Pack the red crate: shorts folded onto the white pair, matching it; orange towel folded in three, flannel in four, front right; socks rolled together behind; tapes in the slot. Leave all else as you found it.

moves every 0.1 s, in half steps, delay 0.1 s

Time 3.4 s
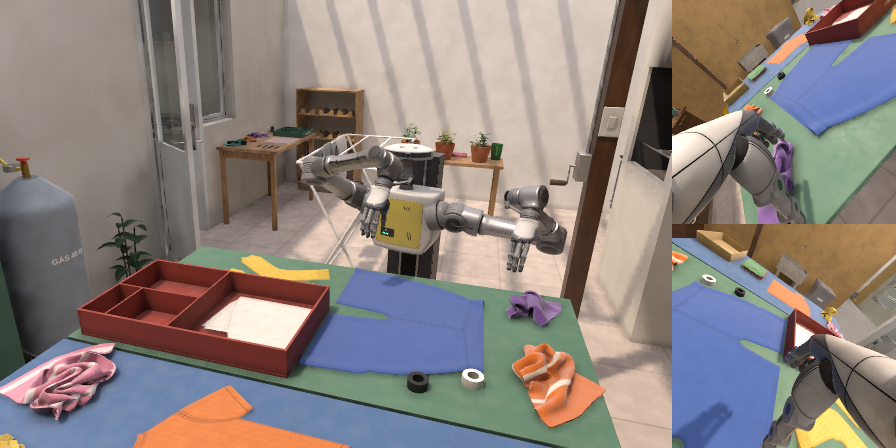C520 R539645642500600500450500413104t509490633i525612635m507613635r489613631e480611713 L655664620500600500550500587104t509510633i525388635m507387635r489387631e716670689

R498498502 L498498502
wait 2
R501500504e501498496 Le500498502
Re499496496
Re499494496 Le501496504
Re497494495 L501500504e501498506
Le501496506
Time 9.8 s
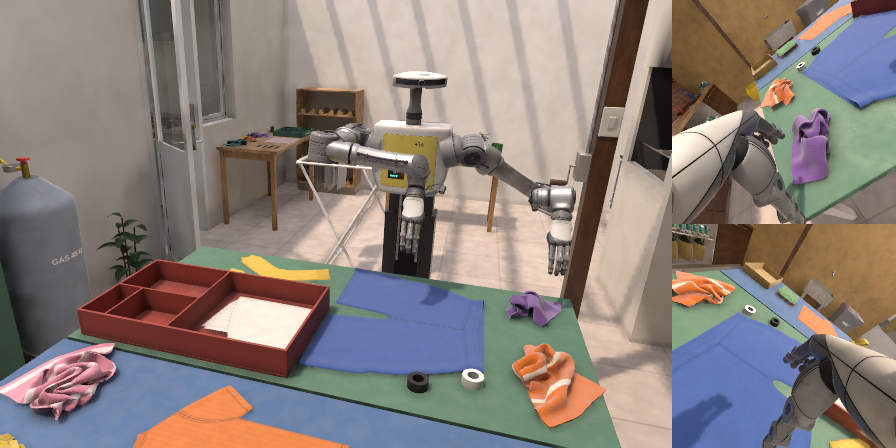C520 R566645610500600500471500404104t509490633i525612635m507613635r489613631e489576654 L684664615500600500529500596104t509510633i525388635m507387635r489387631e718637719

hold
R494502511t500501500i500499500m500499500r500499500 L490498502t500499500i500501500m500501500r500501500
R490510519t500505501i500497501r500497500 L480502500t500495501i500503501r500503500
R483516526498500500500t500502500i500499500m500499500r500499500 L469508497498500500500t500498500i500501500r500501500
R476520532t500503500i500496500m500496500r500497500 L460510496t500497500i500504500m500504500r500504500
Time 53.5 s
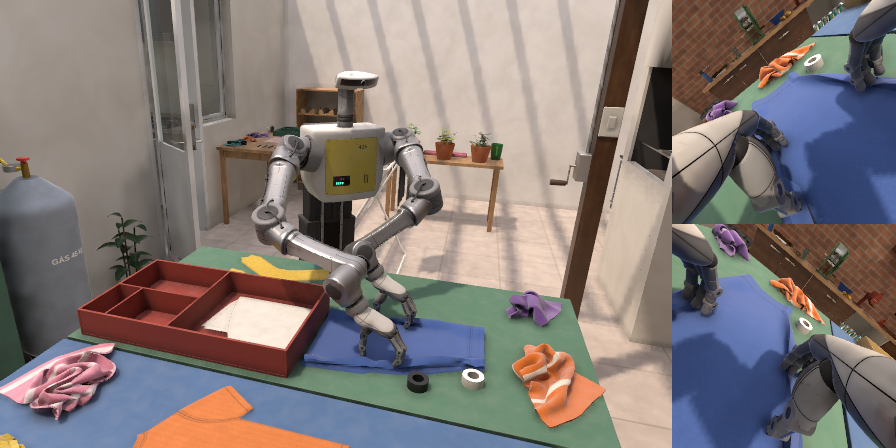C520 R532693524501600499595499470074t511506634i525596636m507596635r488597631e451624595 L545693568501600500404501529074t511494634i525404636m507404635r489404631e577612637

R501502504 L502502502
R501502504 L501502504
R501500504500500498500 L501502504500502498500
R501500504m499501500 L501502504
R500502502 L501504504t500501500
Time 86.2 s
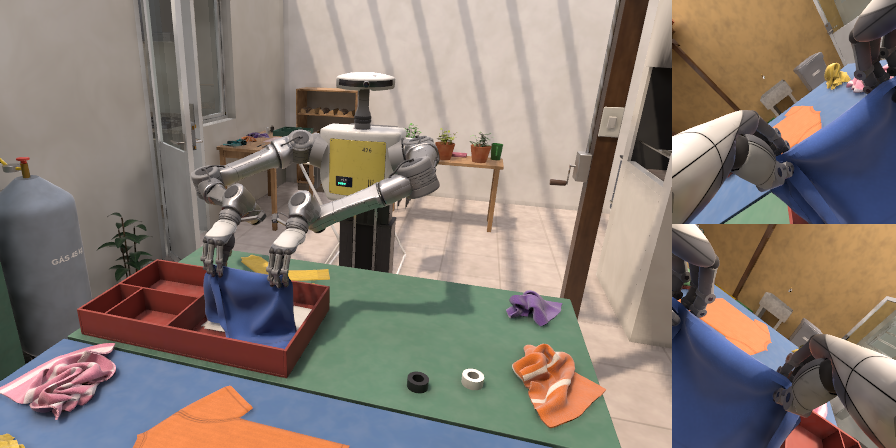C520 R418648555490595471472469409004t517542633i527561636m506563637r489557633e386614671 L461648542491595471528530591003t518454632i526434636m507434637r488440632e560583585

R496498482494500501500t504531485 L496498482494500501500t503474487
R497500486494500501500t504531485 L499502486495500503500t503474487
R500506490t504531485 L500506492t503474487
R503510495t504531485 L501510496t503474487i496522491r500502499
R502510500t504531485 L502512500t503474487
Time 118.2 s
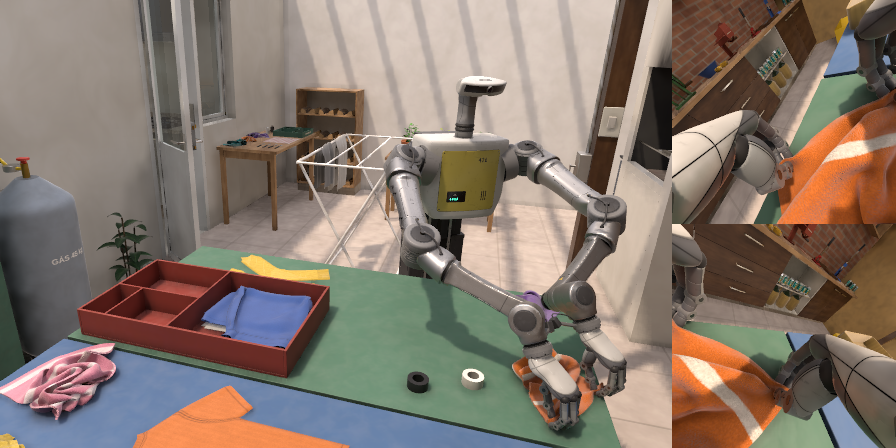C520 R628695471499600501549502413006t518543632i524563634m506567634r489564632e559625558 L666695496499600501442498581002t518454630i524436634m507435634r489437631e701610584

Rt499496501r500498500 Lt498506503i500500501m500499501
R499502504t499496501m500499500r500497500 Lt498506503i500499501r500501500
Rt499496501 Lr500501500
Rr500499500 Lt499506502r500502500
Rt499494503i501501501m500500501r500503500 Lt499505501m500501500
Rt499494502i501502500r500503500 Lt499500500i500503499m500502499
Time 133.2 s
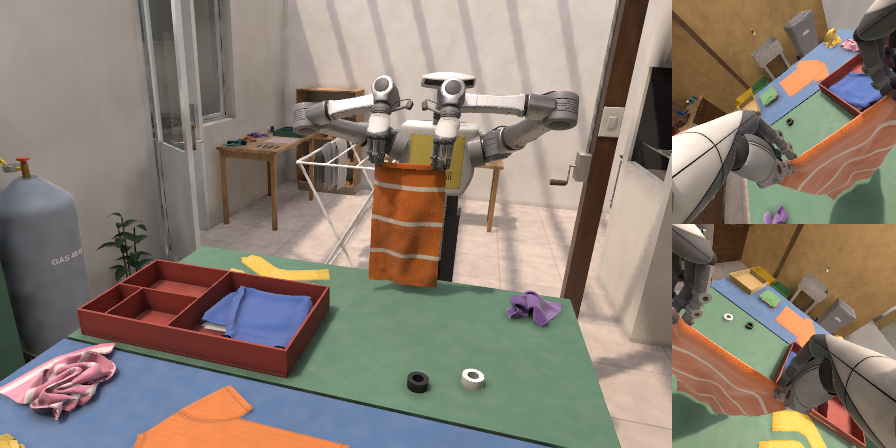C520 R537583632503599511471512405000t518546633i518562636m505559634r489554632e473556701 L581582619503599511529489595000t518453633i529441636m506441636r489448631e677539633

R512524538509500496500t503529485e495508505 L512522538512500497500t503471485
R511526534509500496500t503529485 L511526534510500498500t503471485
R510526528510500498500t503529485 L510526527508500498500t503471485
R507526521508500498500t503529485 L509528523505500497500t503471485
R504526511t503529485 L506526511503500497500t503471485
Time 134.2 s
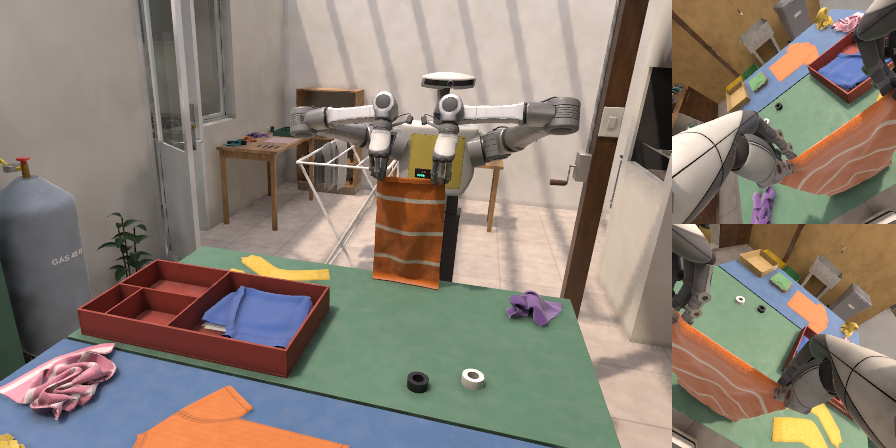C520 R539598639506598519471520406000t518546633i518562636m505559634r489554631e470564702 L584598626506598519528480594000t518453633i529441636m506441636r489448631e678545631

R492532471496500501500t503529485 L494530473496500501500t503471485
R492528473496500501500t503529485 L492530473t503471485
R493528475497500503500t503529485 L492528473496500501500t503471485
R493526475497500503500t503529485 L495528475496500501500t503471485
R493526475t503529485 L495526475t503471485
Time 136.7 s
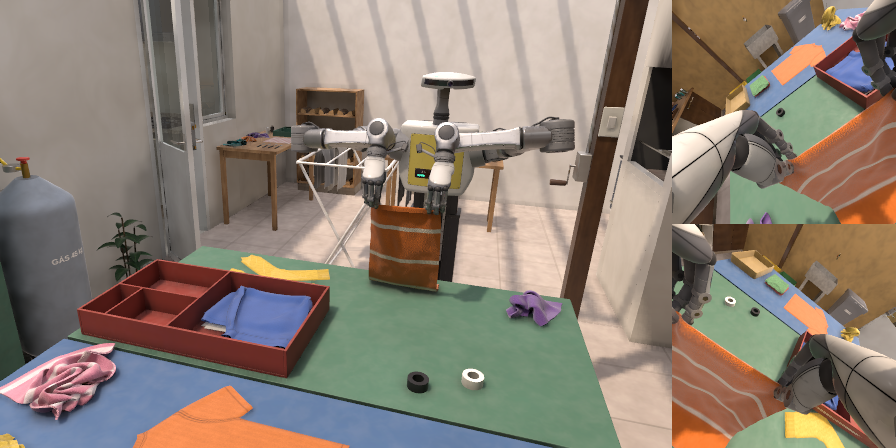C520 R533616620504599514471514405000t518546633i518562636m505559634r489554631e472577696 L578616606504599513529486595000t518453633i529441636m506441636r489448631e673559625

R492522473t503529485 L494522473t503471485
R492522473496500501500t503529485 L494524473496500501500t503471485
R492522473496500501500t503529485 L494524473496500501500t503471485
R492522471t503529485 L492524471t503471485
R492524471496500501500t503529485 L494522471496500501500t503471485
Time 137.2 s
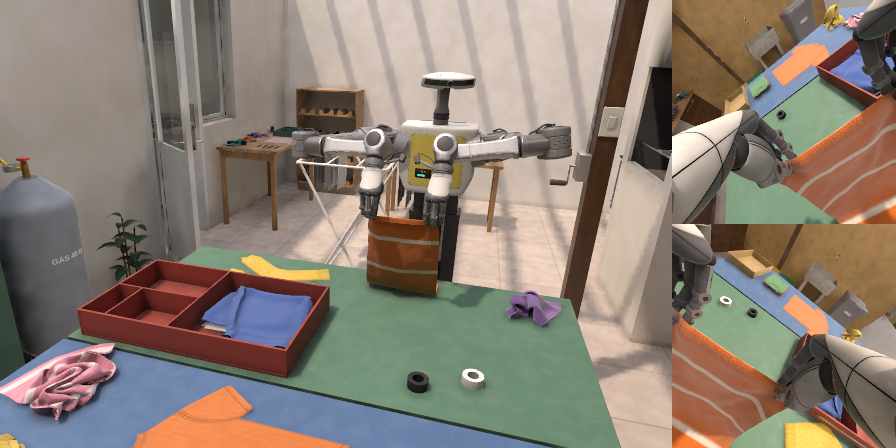C520 R531623612503599511471512405000t518546633i518562636m505559634r489554631e473582693 L575623598503599511529489595000t518453633i529441636m506441636r489448631e671564624

R492524473t503529485 L494522471t503471485
R492522473496500501500t503529485e508514488 L492524473497500503500t503471485
R492522473494500501500t503529485e508512488 L492522473t503471485
R492522473t503529485 L494524473496500501500t503471485
R492524473t503529485 L494524471t503471485
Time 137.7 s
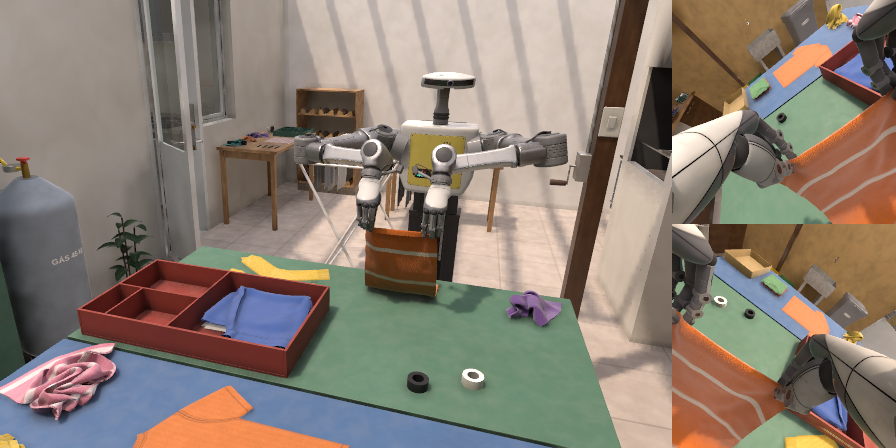C520 R528630604503600509471509405000t518546633i518562636m505559634r489554631e475586691 L573630590503600509529491595000t518452633i529441636m506441636r489448631e668570622

R492522471496502501500t503529485 L494524471497500503500t503471485
R492522471t503529485 L494522473t503471485e487520497
R492524473497500503500t503529485 L492524473496500501500t503471485e483516497
R492524473t503529485 L492522473496500501500t503471485
R492524473496500501500t503529485 L492524473t503471485m500512494
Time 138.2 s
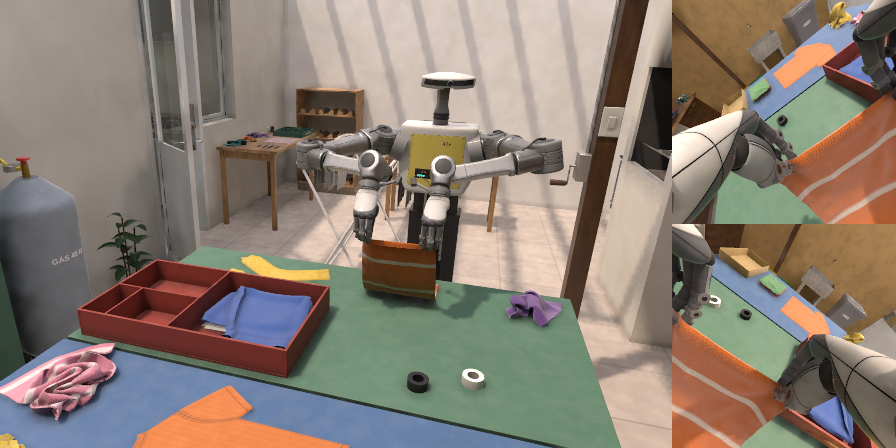C520 R526637595502600507471507405000t518546633i518562636m505559634r489554631e478590688 L570637582502600506529493595000t518452633i529441636m506441636r489448631e664574622

R492522473t503529485 L494522471t503471485
R492522473496500501500t503529485 L492522473497500503500t503471485
R492522473496500501500t503529485 L494522473t503471485
R490522473t503529485 L494524473496500501500t503471485
R492522473496500501500t503529485 L492522471496500501500t503471485
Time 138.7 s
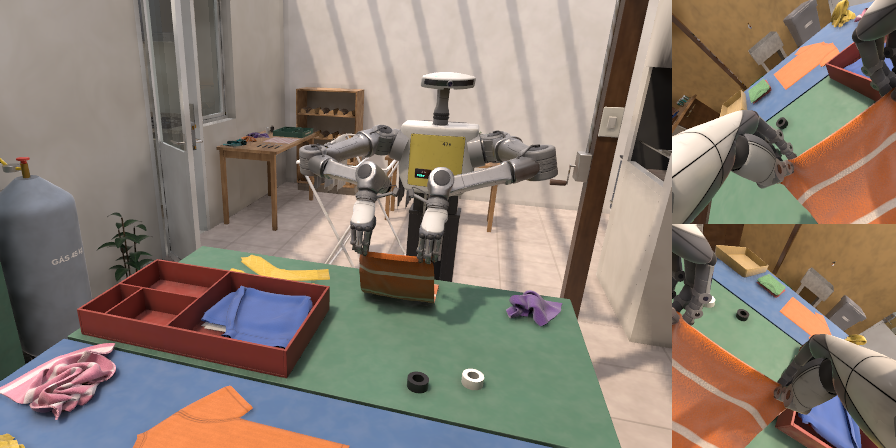C520 R523644587502600505471505404000t518546633i518562636m505559634r489554631e481595685 L568644573501600505529495596000t518452633i529441636m506441636r489448631e660580621

R492524473t503529485 L492522471496500501500t503471485
R492522473496500501500t503529485 L494522473496500501500t503471485
R492522471t503529485 L494524473t503471485
R492522471497502503500t503529485 L492522471497500503500t503471485
R492522473497500503500t503529485 L492522473t503471485e471518500
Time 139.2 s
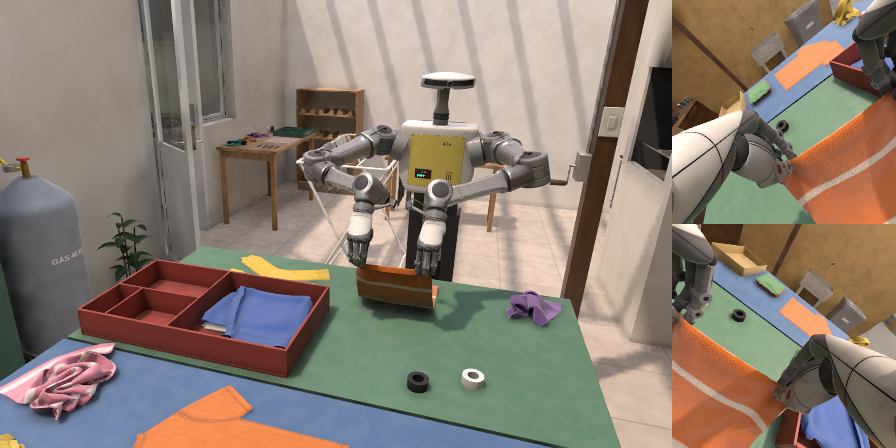C520 R521650579501600503471503404000t518546633i518562636m505559634r489554631e486599681 L565650565501600503529497596000t518452633i529441636m506441636r489448631e655585621

R492520473496500501500t503529485e521512485 L494522473496500501500t503471485
R493518477496500501500t503529485e520510488 L493518477t503471485
R494514481t503529485e520508488 L496514480t503471485
R497512486t503529485 L497512486t503471485
R498506492t503529485 L500508490t503471485
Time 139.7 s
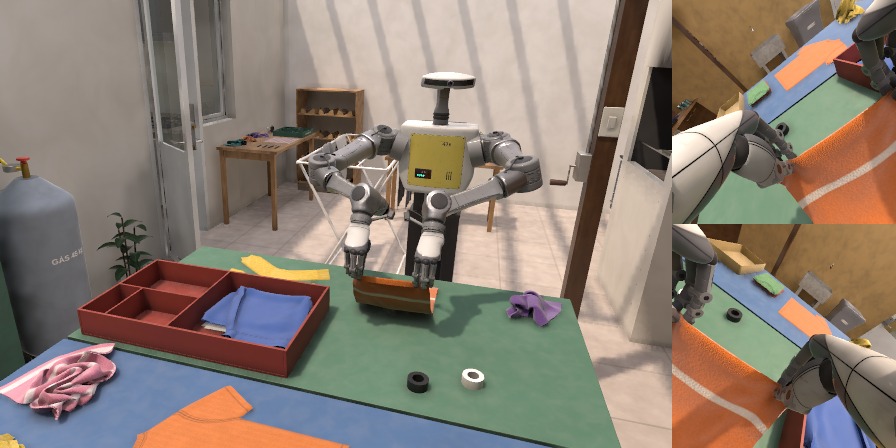C520 R519656572500600501471501404000t518546633i518562636m505559634r489554631e490601678 L563656558501600501529499596000t518452633i529441636m506441636r489448631e650588622

R500502498t503529485 Lt503471485
R500498502498500500500t503529485 Lt503471485
R500496502t503529485 L501496504498500500500t503471485
Rt503529485 Lt503471485
Rt503529485 Lt503471485
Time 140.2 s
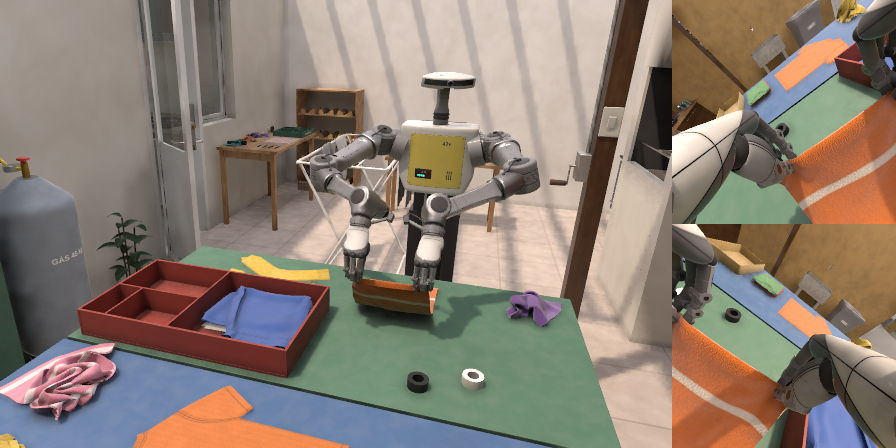C520 R518657571500600500471500404000t518546633i518562636m505559634r489554631e490602678 L563657557500600500529500596000t518452633i529441636m506441636r489448631e649589622

Rt503529485 L502498502t503471485
Rt503529485 Lt503471485
R500502502498502500500t503529485 L502500502498500502500t503471485
R500506502t503529485 L502506502t503471485
R502512500496500501500t503529485 L502514500496500501500t503471485
R500518500495500503500t503529485 L502520500494500501500t503471485
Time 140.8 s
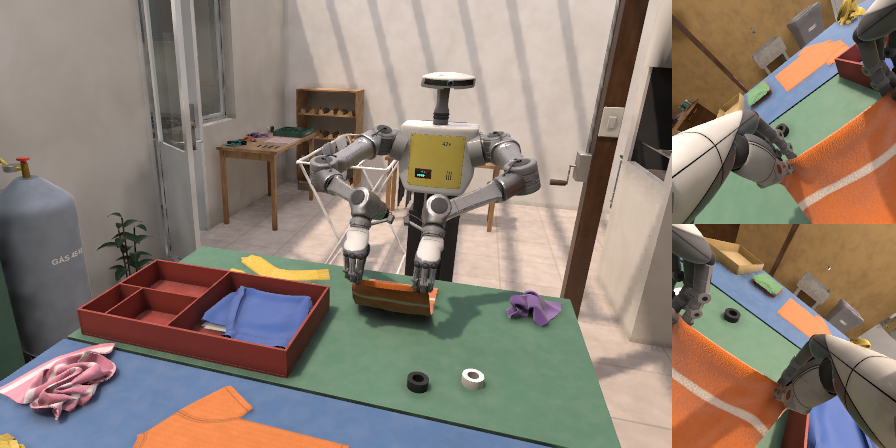C520 R518659570500600499471499404000t518546633i518562636m505559634r489554631e490603678 L563659556499600499529501596000t518452633i529441636m506441636r489448631e650590622

R500524500493500504500t503529485 L500524500494500501500t503471485
R502526500490500502500t503529485 L500526502493500504500t503471485
R501526504490500502500t503529485 L503524503491500504500t503471485
R501522506491500504500t503529485 L505522505491500504500t503471485
R504518511491500504500t503528485 L506518511490500502500t503471485
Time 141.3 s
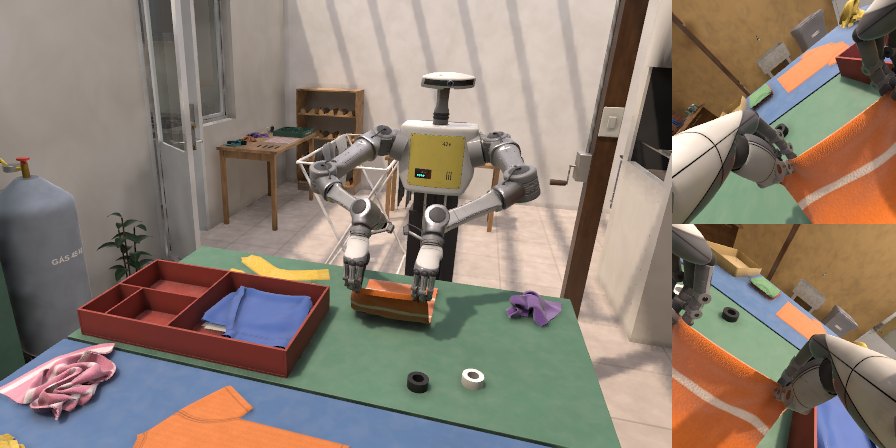C520 R518665570497600491471491405000t518546633i518562636m505559635r489554631e490609681 L562665556497600492529509595000t518452633i529440636m506441636r489448631e651597622

R509516521488500503500t503528485 L509516521488500503500t503472485
R509512531488500503500t503528486e484522522 L511514530489500504500t503472485
R510510537488500503500t503528486e482520522 L511510534489500504500t503472485
R512512536491500504500t503528486 L512512536491500504500t503472485
R511512532491500504500t503528486 L511514534491500504500t503472485e517518503
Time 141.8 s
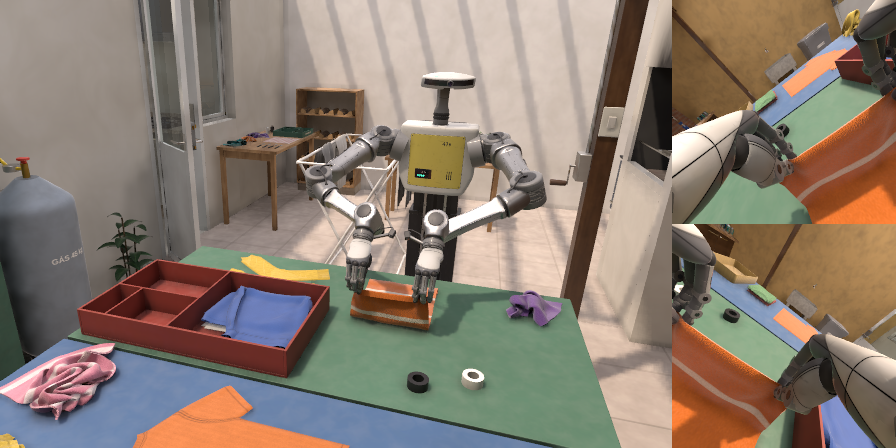C520 R520669577494598481471480406000t518546633i518562636m505559635r489554631e485615687 L564669563494598481528520594000t518452633i529440636m506441636r489448631e658602623

R509512531490500502500t503528486 L511514530490500502500t503472485
R511512530490500502500t503528486 L511512530490500502500t503472485
R511514530492500502500t503528486 L511512532493500504500t503472485
R511512530492500502500t503528486 L511512530493500504500t503472485
R509512531493500504500t503528486 L510512528492500502500t503472485
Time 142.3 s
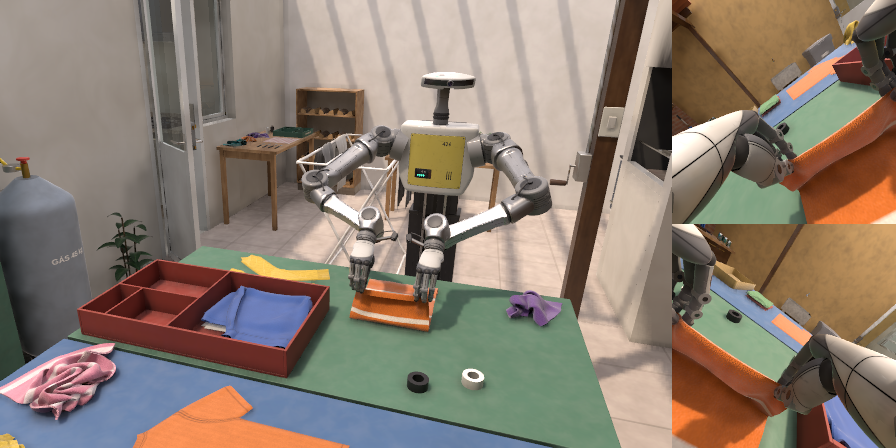C520 R523673584492596473472472408000t518546633i518563636m505559635r489554631e482622694 L567673571491596473528528592000t518452633i529440636m506441636r489448631e663607624

R509514531493500504500t503528486 L510512528492500502500t503472485
R510514528492500502500t503528486 L510512528492500502500t503472486
R510514527492500502500t503528486e497520515 L510516527492500502500t503472486e508518507
R508516527493500504500t503528486e499518515 L508516527492500502500t503472486e505518505
R507516525492502502500t503528486e501520514 L507518525495500503500t503472486e505520505
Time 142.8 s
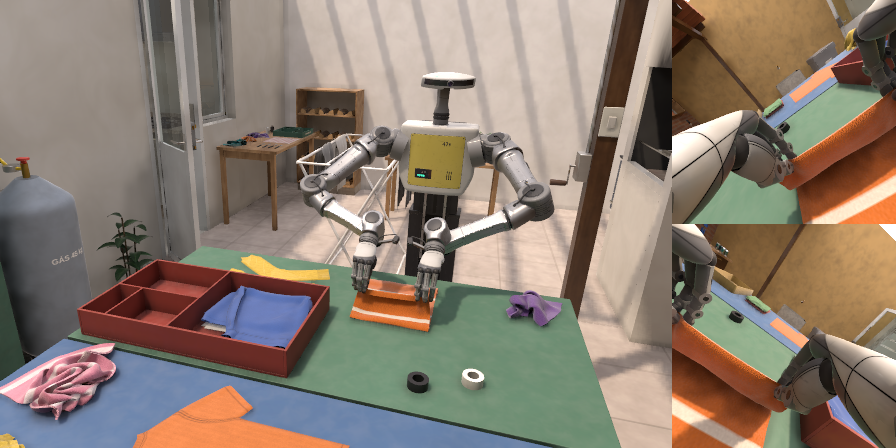C520 R525677591489593466473464411000t518546633i518563636m505559635r489554631e481628699 L569677577490593466527536589000t518452633i529440636m506441636r489448631e666612625

R509520525494500501500t503528486e503522514 L507520525495500503500t503472485
R509520523496500501500t503528486 L509520525494500501500t503472485
R507520523496500501500t503528486 L509520523494500501500t503472485
R507522523495500503500t503528486 L507520523494500501500t503472485
R507522523495500503500t503528486 L507520523494500501500t503472485
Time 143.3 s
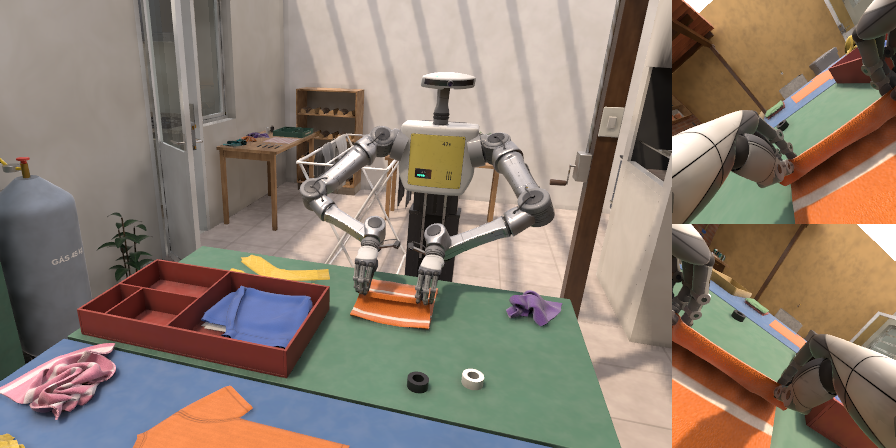C520 R526683597488591462473460413000t518546633i518563636m505559635r489554631e481633704 L571682583488591461526541587000t518452633i529440636m506440636r489448631e668618627

R509522523494500501500t503528486 L509522523494500501500t503472485
R507522523494500501500t503528486 L507522521t503472485
R507522521494500501500t503528486 L507524521497500503500t503472485
R506520519494500501500t503528486 L506520519495500503500t503472485
R505518515494500501500t503528486 L506518517494500501500t503472485e497516507
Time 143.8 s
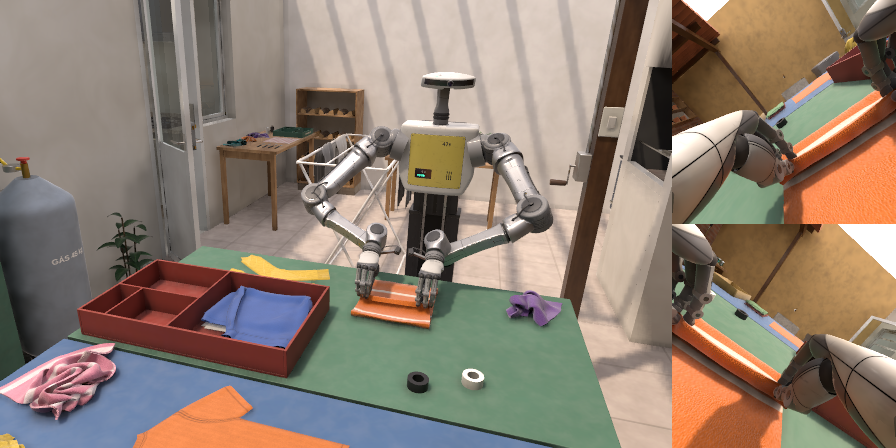C520 R528689602487589457474455415000t518546633i518563636m505559635r489554631e482640709 L572689588486589457525545586000t518452633i529440636m506440636r489448631e669625630

R505514513t503528486 L505514513t503472485e497508503
R504510509498500500500t503528486 L504510509496500501500t503472485
R504504507t503528486 L504506507t503472485
Rt503528486e501498496 Lt503472485
R500498502498500500500t503528486 Lt503472485
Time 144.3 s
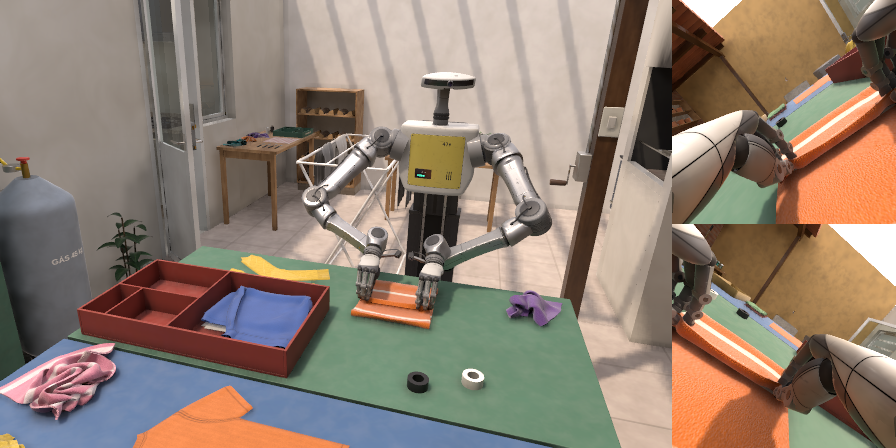C520 R529691604486588455474453416000t518546633i518563636m505559635r489554631e482642711 L573691590486588455525547584000t518452633i529440636m506440636r489448631e669627631

Rt503528486 Lt503472485
Rt503528486 Lt503472485
Rt503528486 Lt503472485
Rt502524488i503479491m500493496r500502500 Lt502476488i493517493m500510495r500499500
Rt500509496i505490496m501499499r500507500 Lt500492496i495508497m500503497r500493500
Rt498493500i504499498m501505500r500508500 Lt498508501i496497499m500496499r500487500
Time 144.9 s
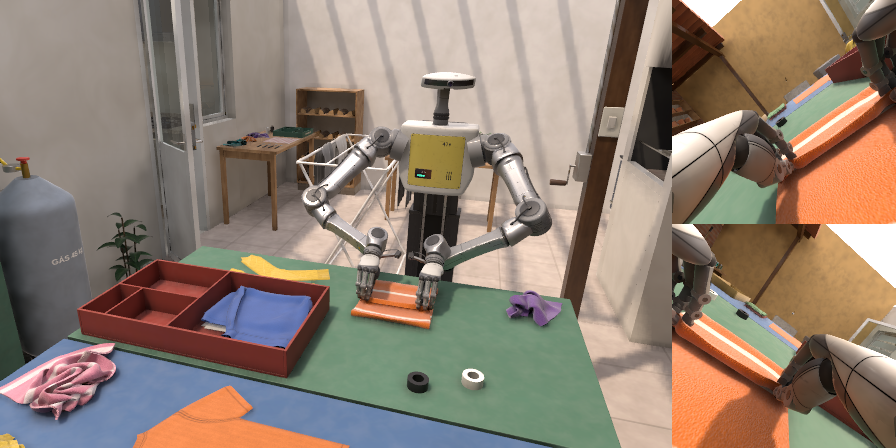C520 R529691604486588455474453416000t518547632i522563636m506560635r489556631e482642711 L573691590486588455525547584000t518452633i528440636m506440636r489446631e669627631

Rt498488502i503503499m501506500r500508499 Lt498513501i498494499m500494499
Rt498488502m500506500r500507500 Lt498514501i498494499m501494499r500492500
Ri502504501m500503501 Lt498509501i499496500
Rt500498500i501501500 Lt500502500m500499500
Lt500498500r500501500
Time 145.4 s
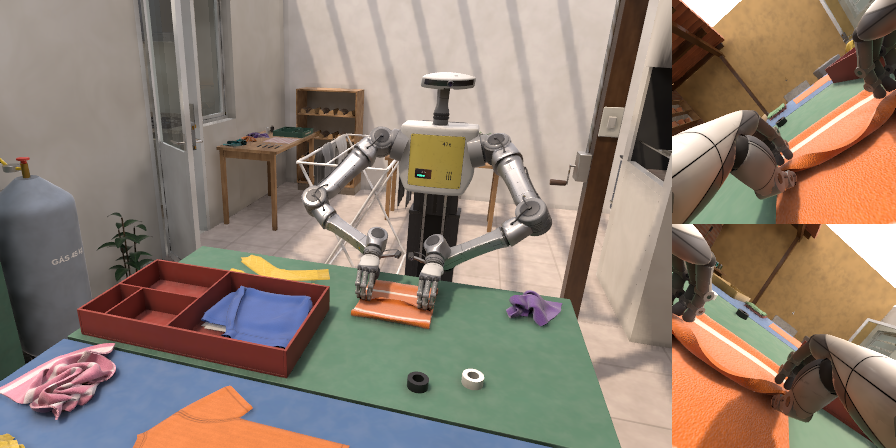C520 R529691604486588455474453416016t516534634i525566635m506567636r489566631e482642711 L573691590486588455525547584017t516466634i524433635m507433635r489433631e669627631

Rt500501500 Lt501493499i500502500m500501500r500505500
Lt501490498i500504499m500502499
Lt501490497i500505498m500503499
Rt500499500i500501500r500501500 Lt500494498i500503499
Rt499496500i499504500m500504499r500505500 Lt499500500i499500500m500500501r500499500
Rt499493500i499507500m500507499r500508500 Lt498507502i500495501m500495501r500494500
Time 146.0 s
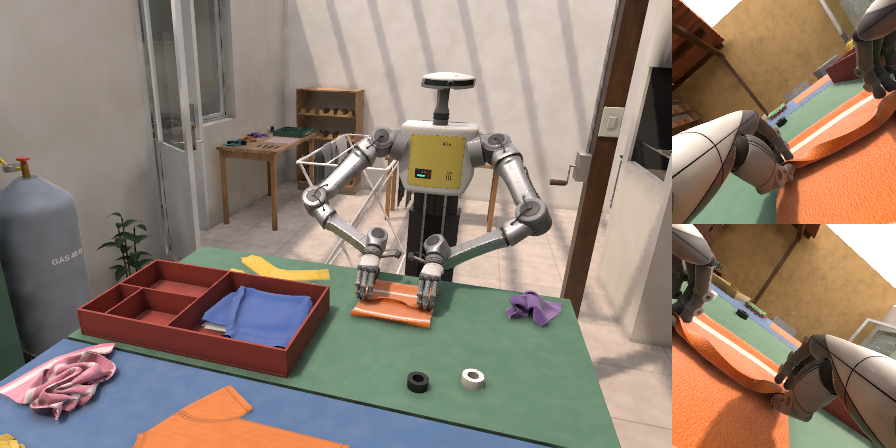C520 R529691604486588455474453416016t516534634i525567635m506567636r489567631e482642711 L573691590486588455525547584004t518456632i525437634m506436634r489438631e669627631

Ri500506500m500506500r500506500 Lt497514502i501491501m500492501r500490500
Lt498514501i501491501m500492500r500490500
Lt498509501m500495500
hold
hold
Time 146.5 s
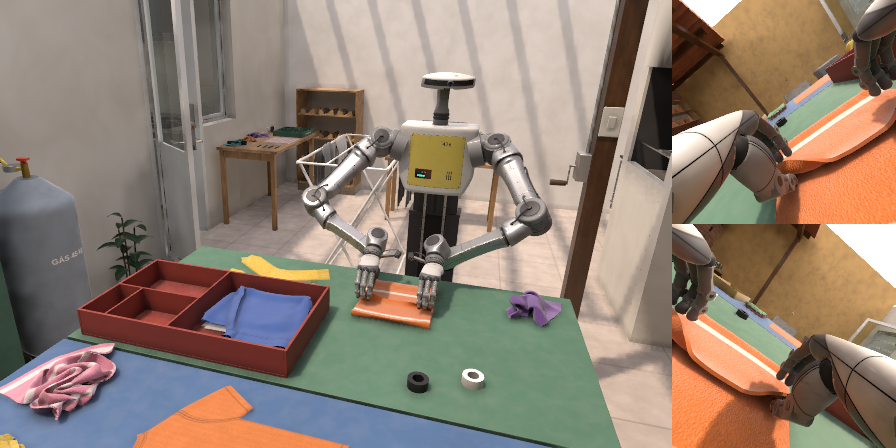C520 R529691604486588455474453416029t515528634i525573635m506573635r489574631e482642711 L573691590486588455525547584029t515472634i525427635m507426635r489426631e669627631

hold
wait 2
R501492506502500500500 L503492503502500500500
R502486510504500499500 L506486507504502499500t500501499
R503478514508500498500 L507478513505502497500
R504474520510500498500 L508474519509500496500
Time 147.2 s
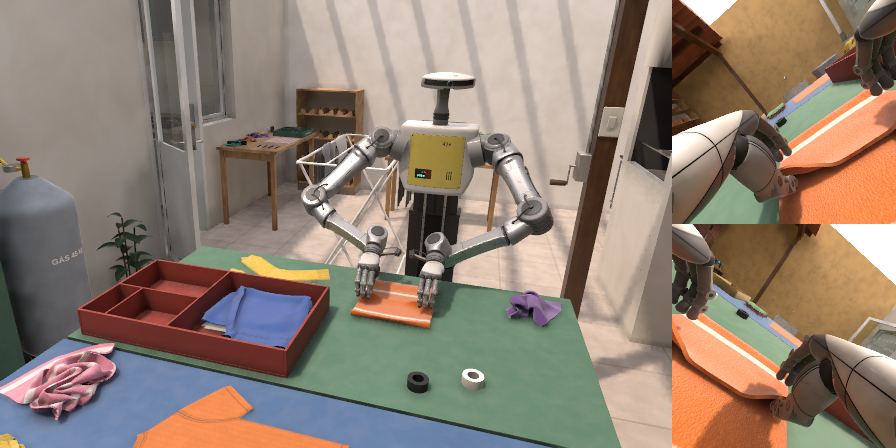C520 R529689606487590457473455415029t515528634i525573635m506573635r489574631e481640711 L574689592487589457526545585030t515472634i525427635m507426635r489426631e670625630

R505472525512500497500 L511474524511500496500
R509476531514500497500e485474495 L513476530513500495500t500500501e510474492
R512480536514500497500 L514480536514500497500e509476492
R515482540516500497500 L515482540515500495500
R515484542516500497500 L515484542515500495500
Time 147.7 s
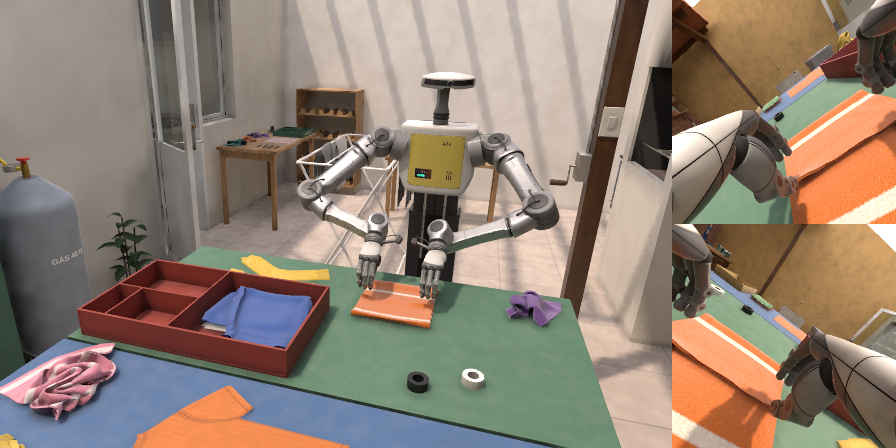C520 R531684615490594468472467410029t515528634i525573635m506573635r489574631e477635712 L577684600490594468528533590030t515473634i525427635m507426635r489426631e674620628

R517486541513500495500 L515486542513500495500
R517490543513500495500 L515490544513500495500
R515492544514500497500e492488500 L514492544513500495500e505490497
R513496542514500497500 L513496542513500495500e503490497
R513498540514500497500 L513500540513500495500e504496499
